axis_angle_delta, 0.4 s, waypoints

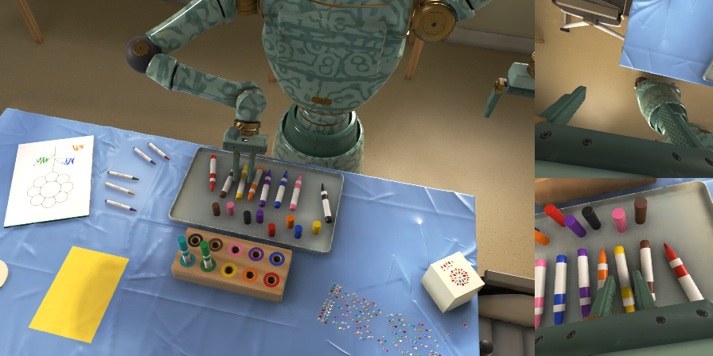R 466 -161 28, 60 4 -80, 7 -100 0, 27. L 363 440 304, 0 0 -100, 0 -100 0, 110. Base. Camera 1195 73 1046, -58 -13 -80, -23 97 1

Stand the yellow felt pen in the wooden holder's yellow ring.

right position: -0.1 0.0 -0.7; rotation: 0.58 -0.05 0.81 0.1
left position: 0.0 0.0 0.0
base: 0.0 0.0 0.0
